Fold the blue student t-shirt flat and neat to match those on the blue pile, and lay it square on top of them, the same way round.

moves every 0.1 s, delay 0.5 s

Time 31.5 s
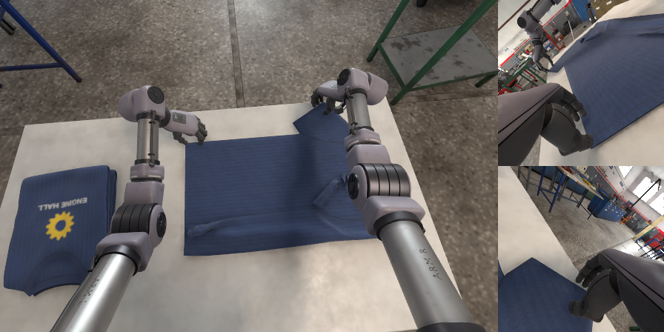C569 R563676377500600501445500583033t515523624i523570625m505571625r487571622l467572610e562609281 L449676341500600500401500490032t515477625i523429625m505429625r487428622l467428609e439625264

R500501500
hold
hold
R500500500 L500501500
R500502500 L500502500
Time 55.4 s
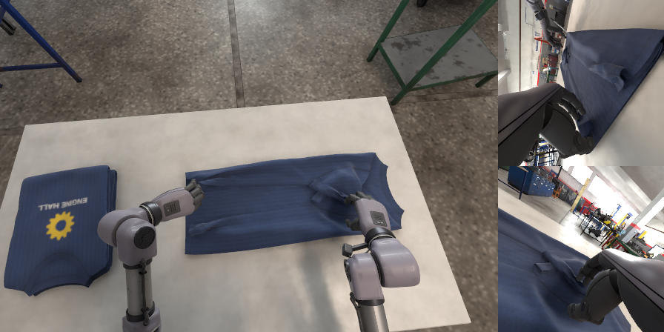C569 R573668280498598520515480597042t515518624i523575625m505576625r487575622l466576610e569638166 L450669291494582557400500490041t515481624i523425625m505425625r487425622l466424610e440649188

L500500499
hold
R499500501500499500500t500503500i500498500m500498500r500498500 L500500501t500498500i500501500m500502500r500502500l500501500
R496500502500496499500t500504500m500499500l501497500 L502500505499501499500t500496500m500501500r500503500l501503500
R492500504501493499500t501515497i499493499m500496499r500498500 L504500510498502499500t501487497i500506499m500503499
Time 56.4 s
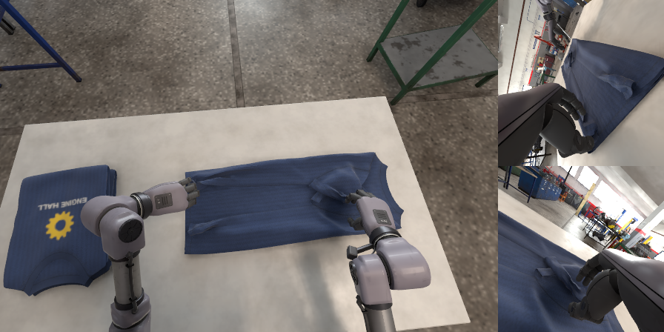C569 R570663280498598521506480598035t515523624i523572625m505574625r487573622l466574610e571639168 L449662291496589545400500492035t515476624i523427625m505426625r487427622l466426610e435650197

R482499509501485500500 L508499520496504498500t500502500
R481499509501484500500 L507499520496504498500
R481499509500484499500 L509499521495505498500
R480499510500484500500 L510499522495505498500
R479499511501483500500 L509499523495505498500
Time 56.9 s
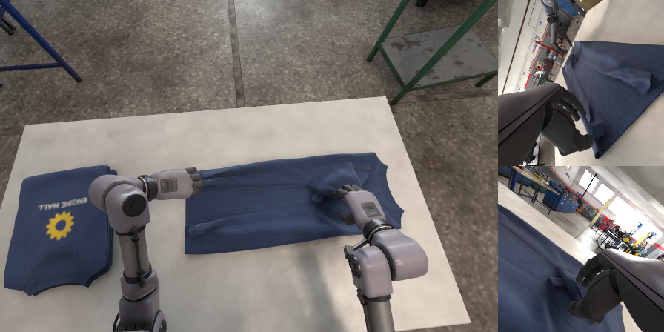C569 R561663285493598521481478596036t515521624i523573625m505572625r487573622l467573610e569642173 L453662300503592539400503498035t515478625i523428625m505427626r487427622l467427610e439650211

R479500511501482500500 L509499523495504498500
R478500511500482500500 L510499523495504498500
R479499511501482500500 L510499523495505497500
R478499511501482500500 L510499524495505497500
R478499511501482499500 L510500524495505498500
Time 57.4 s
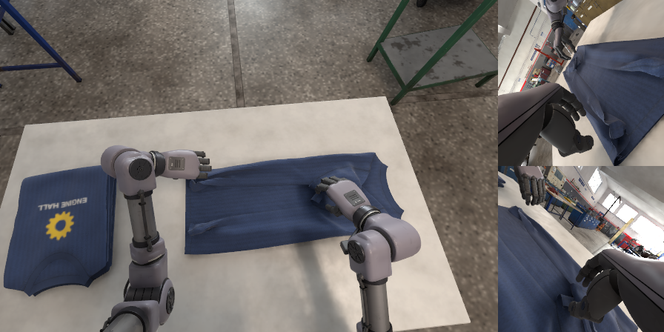C569 R551663290489597519455478586036t515521624i523573625m505572625r487573622l467573610e567646184 L458662311508595530400507506036t515479625i523428625m505427626r487427622l467427610e442646228

R479499511500483499500 L509500523496505498500
R480499511500483500500 L509499522496504498500
R480499510501483500500 L509499521495504498500
R481499509501485500500 L509499520496504498500
R481499509500485500500 L508500520496504498500
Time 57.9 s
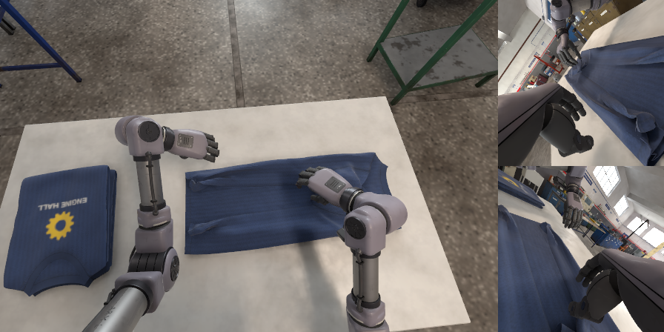C569 R537662296484597516426477563036t515521624i523573625m505572625r487573622l467573610e561650199 L464662325516597518402513515036t515479625i523428625m505427626r487427622l467427610e445639245

R483499509500486500500 L507499518496504498500
R484499509501487500500 L507499518497503498500
R486500507501489500500 L507499516497503499500
R487500506500489499500 L506500514497503499500
R488499506500490499500 L506500513498502499500
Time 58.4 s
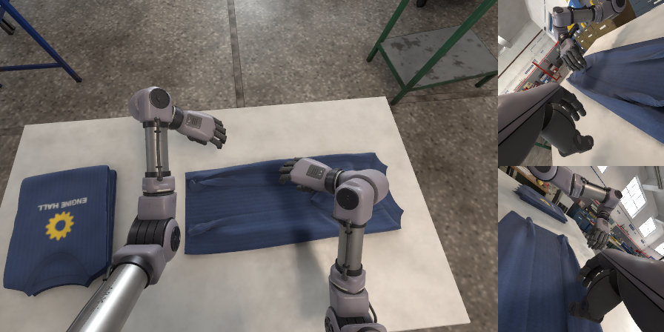C569 R527662300481597512411477540036t515521624i523573625m505572625r487573622l467573610e553650214 L468662334520598509404518521036t515479625i523428625m505427626r487427622l467427610e446628260

R490499506500492500500 L504500511498502499500
R494500502 L502500505
R499500500500499500500 L501499502
L500500499
hold
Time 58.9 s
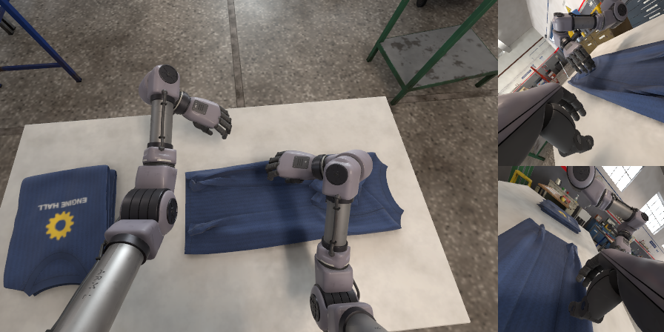C569 R519662305479597508404478518036t515521624i523573625m505572625r487573622l467573610e545648225 L472661344523597502406522526036t515479625i523428625m505427626r487427622l467427610e447615273

R500500501
B498504497
B495510491
B493518485
B490526479
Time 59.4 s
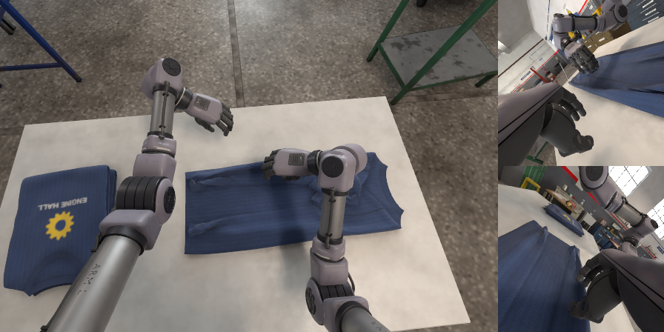C569 R518662305479597508404478515036t515521624i523573625m505572625r487573622l467573610e544648226 L473661344524597501406523526036t515479625i523428625m505427626r487427622l467427610e447611275

B487533473
B485539467
B483545462
B481550459
B479555455
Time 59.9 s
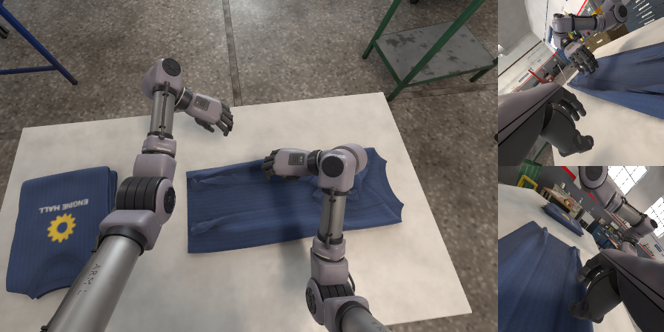C569 R519662305479597508404478518036t515521624i523573625m505572625r487573622l467573610e543648226 L474662345524597500407523529036t515479625i523428625m505427626r487427622l467427610e446612277

B478558452
B477562449
B477564447
B476565447
B476565446
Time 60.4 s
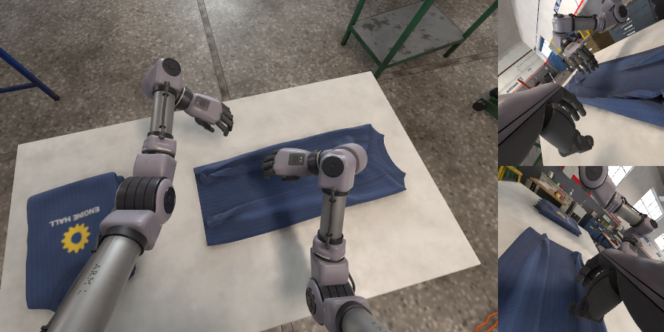C569 R519664303479597508404478519036t515521624i523573625m505572625r487573622l467573610e542650224 L475664344524597500407523530036t515479625i523428625m505427626r487427622l467427610e446614276

B476566445
B477564447
B478562450
B479558453
B479555454
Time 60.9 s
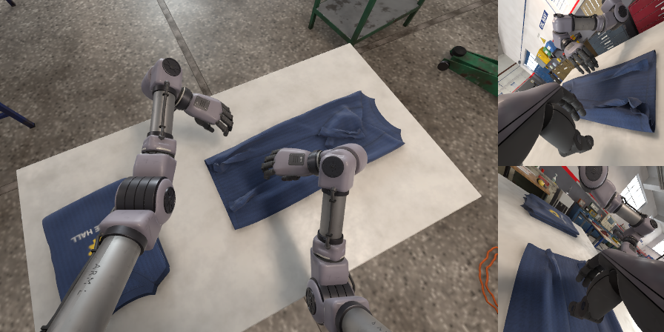C569 R516666298479597509405478522036t515521624i523573625m505572625r487573622l467573610e539651220 L473665341524597499408523533036t515479625i523428625m505427626r487427622l467427610e444615274

B481550457
B483545462
B485540467
B487532474
B489525479
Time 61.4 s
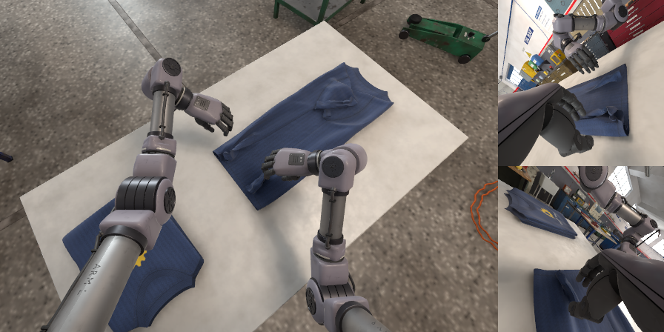C569 R519668299479597509405478520036t515521624i523573625m505572625r487573622l467573610e542654219 L475667340524597499408523531036t515479625i523428625m505427626r487427622l467427610e446617272

B490516484
B493508491
hold
hold
hold
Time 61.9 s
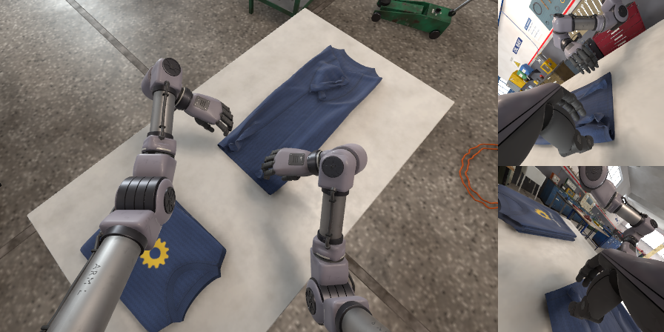C569 R521665303479597508404478519036t515521624i523573625m505572625r487573622l467573610e545651224 L477664343524597500407523530036t515479625i523428625m505427626r487427622l467427610e449614276

hold
hold
hold
hold
R500501500 L500501500
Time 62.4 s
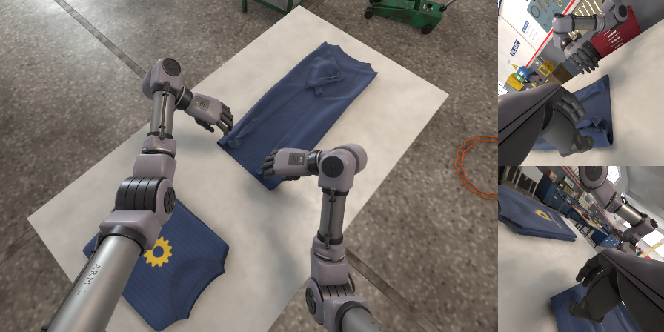C569 R521661306479597508404478516036t515521624i523573625m505572625r487573622l467573610e547647227 L476661345524597501406523527036t515479625i523428625m505427626r487427622l467427610e450611276

R500506500e500506500 L500506500e500506500
R500512500e500513500 L500512500e500513500
R500516500e500517500 L500516500e500517500
R500513500e500514500 L500513500e500514500
R500506500 L500506500
hold
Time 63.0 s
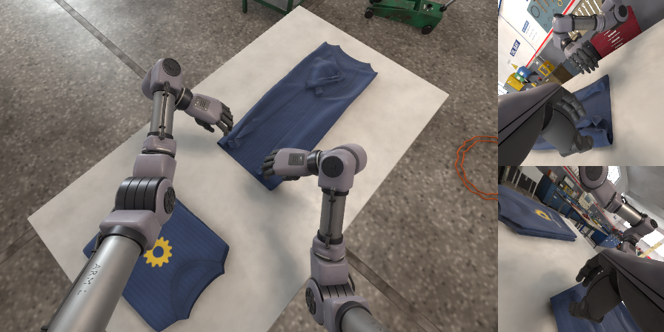C569 R521663306479597508404478516036t515521624i523573625m505572625r487573622l467573610e547648227 L476662345524597501406523527036t515479625i523428625m505427626r487427622l467427610e450612276

hold
hold
R501503499 L501503500
R501505500500500499500 L501505501500500501500
R501506500499500498500 L501506501500499502500
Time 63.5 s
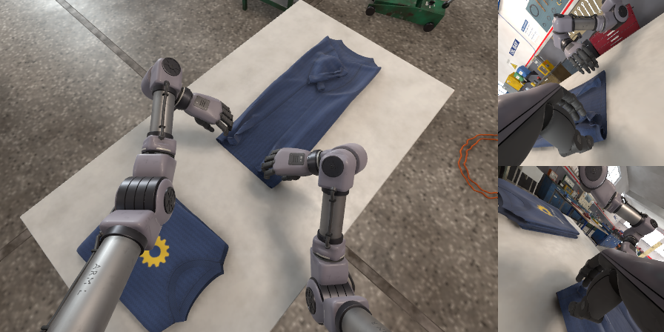C569 R520663306479597508404478516036t515521624i523573625m505572625r487573622l467573610e545649227 L474663345524597501406523527036t515479625i523428625m505427626r487427622l467427610e448613276

R502507500499500498500 L501507502500499503500
R502508499499500498500 L502509501500499503500
R502509499499500498500 L503509501
R502509500499500498500 L503510501500499502500
R502509500499500498500 L502509502500499503500
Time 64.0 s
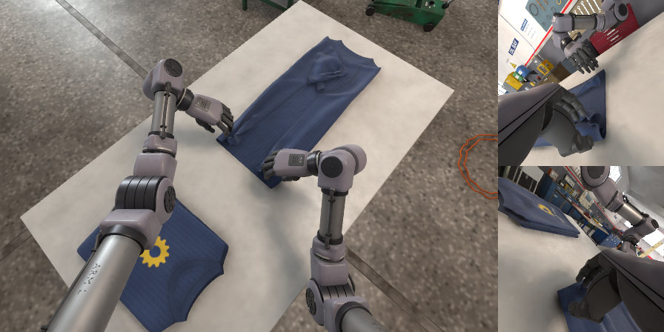C569 R520665305480598507403479516036t515521624i523573625m505572625r487573622l467573610e545649226 L474665345522597501406521526036t515479625i523428625m505427626r487427622l467427610e448613276

R502509500499500498500 L502509502500499503500
R502508499500500498500 L502508502500500502500
R502506499500500498500 L501507502500500502500
R501505500 L501505501500499502500
hold
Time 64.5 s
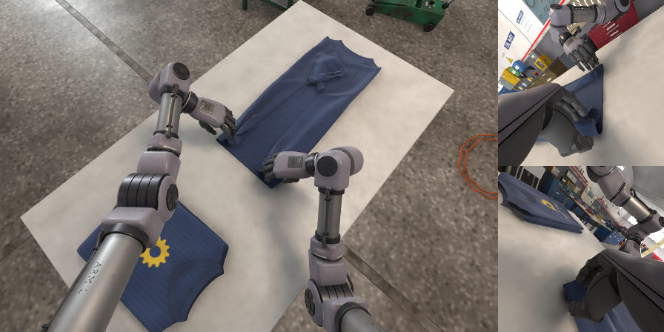C569 R522671305484599505403484516036t515521624i523573625m505572625r487573622l467573610e545650226 L476671346517599501404516524036t515479625i523428625m505427626r487427622l467427610e450611277

hold
R500500500
hold
hold
hold
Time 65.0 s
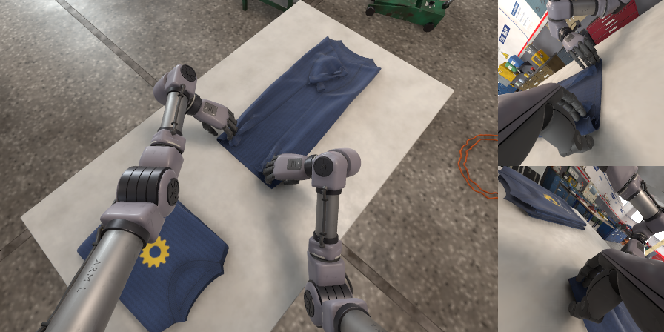C569 R522673305486599505402486516036t515521624i523573625m505572625r487573622l467573610e544650225 L476673346514599501404514523036t515479625i523428625m505427626r487427622l467427610e451608279

L500501500
R500501500 L500502500
R500503500
R500503500 L500501500
R499503500 L500502500
hold
L500502500
R500502499
